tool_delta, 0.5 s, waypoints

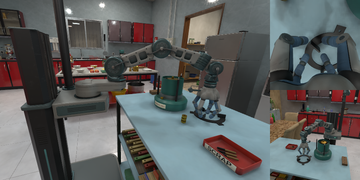R 410 335 669, 0 100 0, 82 0 58, 55, tips 0 -37 158, 37 0 157, 0 37 158, -37 0 157. Base. Camera 374, 1 29 96, 100 -2 0

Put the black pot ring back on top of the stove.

R500500515500500500494t500505500i495500500m500495500r505500500 B500500500
